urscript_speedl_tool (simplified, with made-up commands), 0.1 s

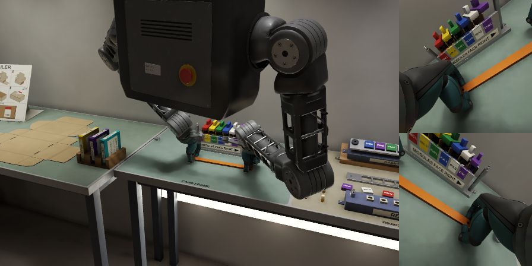R 189 655 1223, 0 100 0, 36 -1 93, 8, tips 17 30 106, 18 61 107, 6 44 72, -10 40 64. L -20 655 1303, 0 100 0, -36 0 -93, 8, tips 17 -29 106, 18 -61 107, 6 -44 73, -10 -40 65. Base. Camera 650, 0 38 93, 100 0 0

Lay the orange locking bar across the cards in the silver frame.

right: speedl(in_tool([0.000, 0.000, 0.000, 0.00, 0.00, 0.00]), a=5)
right: rq_move(255)
right: set_thumb([0.000, 0.000, 0.000])
right: set_index([0.000, 0.000, 0.000])
right: set_middle([0.001, 0.001, -0.019])
right: set_ring([0.000, 0.000, -0.019])
left: speedl(in_tool([0.000, 0.000, 0.000, 0.00, 0.00, 0.00]), a=5)
left: rq_move(255)
left: set_thumb([0.001, -0.010, -0.003])
left: set_index([0.001, 0.014, -0.008])
left: set_middle([0.000, 0.000, 0.000])
left: set_ring([0.000, 0.000, 0.000])
set_base([0.000, 0.000, 0.00])
